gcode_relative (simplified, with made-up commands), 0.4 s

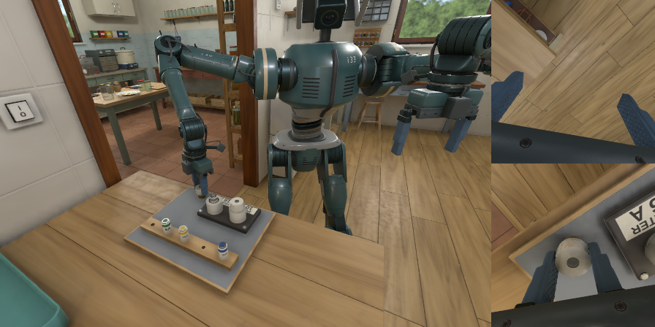R 269 -448 45, 0 -1 -100, 78 62 -1, 35. L 472 88 259, 0 0 -100, 0 100 0, 110. Base. Camera 900 -312 478, -88 2 -48, 5 100 -4

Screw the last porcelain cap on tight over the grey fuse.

T1 G91 G1 X0.1 Y-0.1 Z10.2 A0.0 B0.0 C4.0 S0.0
